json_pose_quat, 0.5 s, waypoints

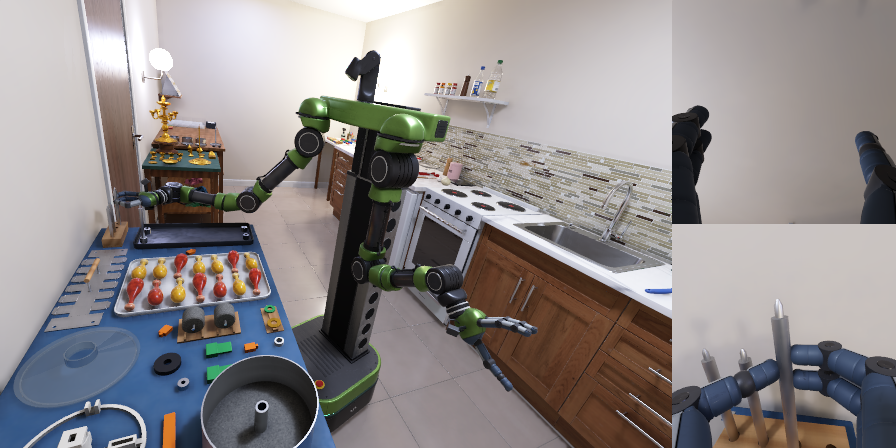R 736 -568 151, 99 -10 0, -10 -99 0, 6, tips 0 -11 128, 12 12 130, -12 12 130. L 192 730 191, 22 97 8, 2 8 -100, 126, tips 0 75 145, 12 -74 147, -12 -74 147. Base. Camera 864 795 652, -65 -66 -39, -75 65 15
{"right": {"position": [0.736, -0.568, 0.151], "rotation": [0.034, 0.706, -0.037, 0.707], "gripper": 0.006, "thumb": [0.000, -0.011, 0.128], "index": [0.012, 0.012, 0.130], "middle": [-0.012, 0.012, 0.130]}, "left": {"position": [0.192, 0.730, 0.191], "rotation": [0.730, -0.675, 0.075, -0.081], "gripper": 0.126, "thumb": [0.000, 0.075, 0.145], "index": [0.012, -0.074, 0.147], "middle": [-0.012, -0.074, 0.147]}, "base": [0.000, 0.000, 0.000]}

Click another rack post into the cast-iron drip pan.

{"right": {"position": [0.649, -0.541, 0.150], "rotation": [0.002, 0.706, -0.002, 0.708], "gripper": 0.000, "thumb": [0.000, -0.002, 0.122], "index": [0.012, 0.004, 0.126], "middle": [-0.012, 0.004, 0.125]}}
